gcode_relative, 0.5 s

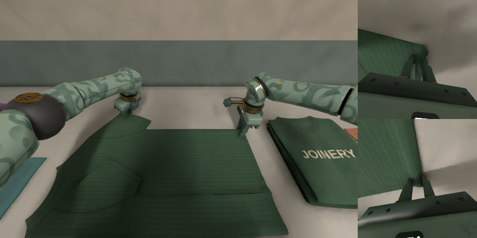R 590 -258 815, -1 0 -100, 100 -1 -1, 25. L 694 236 817, 17 29 -94, 86 -51 0, 24. Base. Head 0 45. Camera 182 0 1292, 71 0 -71, 0 -100 0

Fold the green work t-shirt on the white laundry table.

T1 G91 G1 X-0.2 Y-0.1 Z0.1 A0.1 B-0.2 C0.2 S16.3
T2 G91 G1 X-3.1 Y1.5 Z0.1 A0.3 B-0.3 C0.0 S15.1
